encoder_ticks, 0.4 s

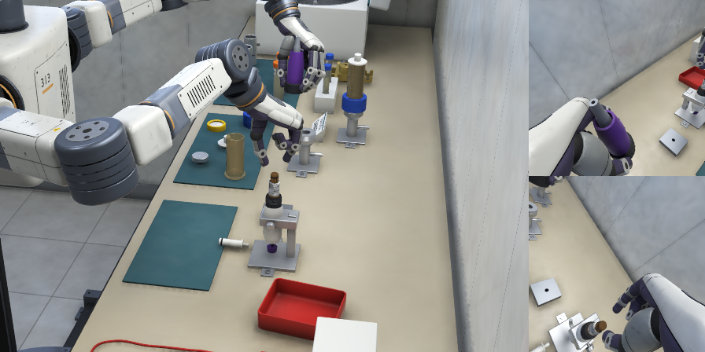R joints 101 36 -87 107 -104 69 -135, 552 -46 214, 0 0 -100, 86 50 0, 15, tips 15 26 124, 15 68 125, 6 44 74, -10 40 66, -22 39 59. L joints 99 69 -86 101 108 -60 19, 550 255 236, -13 -39 -91, -94 34 -1, 31, tips 15 -23 124, 24 -69 125, 6 -70 125, -10 -42 56, -22 -41 51. Torso joints 596. Camera 712 -1379 897, -12 87 -47, 99 15 2
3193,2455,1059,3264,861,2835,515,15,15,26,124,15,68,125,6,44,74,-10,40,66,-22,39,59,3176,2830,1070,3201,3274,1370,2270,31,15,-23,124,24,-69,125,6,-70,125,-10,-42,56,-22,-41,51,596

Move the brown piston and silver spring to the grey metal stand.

3168,2459,1045,3277,828,2816,528,15,15,26,124,15,68,125,6,44,74,-10,40,67,-21,39,59,3177,2829,1070,3201,3273,1370,2272,16,18,-56,113,22,-53,120,6,-53,119,-11,-42,56,-21,-41,51,596
